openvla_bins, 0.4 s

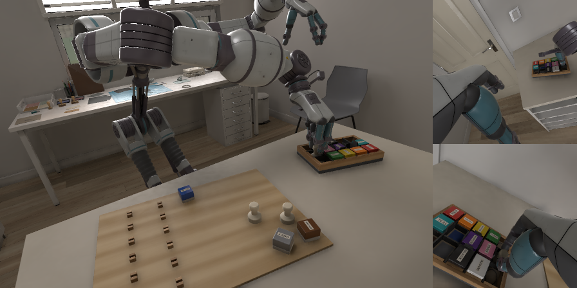R 305 5 746, 11 91 41, 20 38 -90, 8, tips 22 37 153, 24 75 155, 9 56 81. L 340 -415 981, 10 89 44, -70 -26 67, 119, tips 22 14 152, 30 -130 154, 6 -130 154. Camera 425, -10 -89 -44

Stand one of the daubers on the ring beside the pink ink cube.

128 129 129 128 128 128 19 128 123 129 127 133 129 128 128 128 128 128 128 128 128 128 255 128 128 128 128 128 128 128 128 128
